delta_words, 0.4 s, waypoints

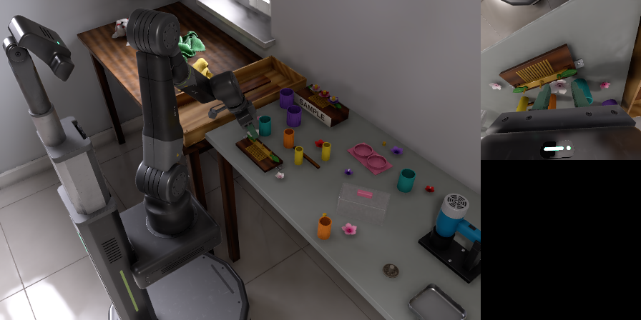R -6 1001 1206, 35 93 10, -28 0 96, 40. Base. Camera 1068, -3 69 73, 100 5 0

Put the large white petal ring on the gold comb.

R right 1 down 2 close 5 B500500500
